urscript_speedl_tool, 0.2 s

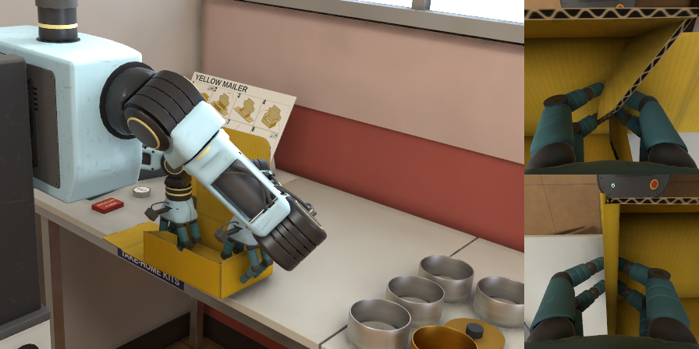R 4 700 1293, 0 100 0, -75 0 66, 4, tips 19 -12 127, 19 8 127, -19 8 127, -19 -12 128. L -153 725 1433, 1 100 -2, -73 2 68, 0, tips 19 -1 127, 19 -16 127, -19 -6 125, -19 9 127. Base. Camera 1520, 2 35 94, 100 -6 0

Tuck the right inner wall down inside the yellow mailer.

speedl(in_tool([0.001, 0.000, 0.005, 0.00, 0.00, 0.00]), a=5) # right
rq_move(248) # right
set_thumb([0.000, -0.049, 0.020]) # right
set_index([0.000, 0.076, 0.036]) # right
set_middle([0.000, 0.074, 0.036]) # right
set_ring([0.000, -0.104, 0.051]) # right
speedl(in_tool([0.000, 0.000, 0.000, 0.00, 0.00, 0.00]), a=5) # left
rq_move(255) # left
set_thumb([0.000, 0.000, 0.000]) # left
set_index([0.000, 0.000, 0.000]) # left
set_middle([0.000, 0.000, 0.000]) # left
set_ring([0.000, 0.000, 0.000]) # left
set_base([0.000, 0.000, 0.00])
